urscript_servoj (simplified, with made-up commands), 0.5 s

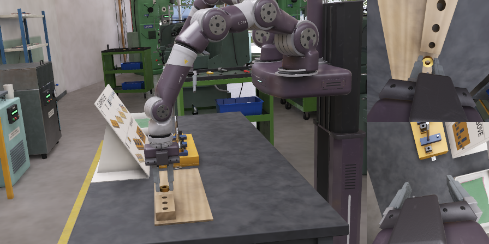R joints 37 27 40 77 31 55 -149, 411 -337 203, 7 48 -87, 100 -3 6, 94. L joints 23 59 26 63 0 31 70, 493 371 47, 0 0 -100, 100 4 0, 27. Torso joints 823. Base. Camera 445 1486 506, -2 -97 -24, -100 3 -6
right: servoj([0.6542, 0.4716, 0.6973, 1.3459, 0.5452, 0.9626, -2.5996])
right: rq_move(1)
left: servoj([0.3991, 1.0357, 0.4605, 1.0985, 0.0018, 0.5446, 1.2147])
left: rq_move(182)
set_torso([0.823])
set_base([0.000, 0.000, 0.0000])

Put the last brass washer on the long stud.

right: servoj([0.6543, 0.4724, 0.6969, 1.3451, 0.5451, 0.9630, -2.5993])
left: servoj([0.3710, 0.8127, 0.4661, 1.2448, 0.0070, 0.6220, 1.1688])
left: rq_move(202)
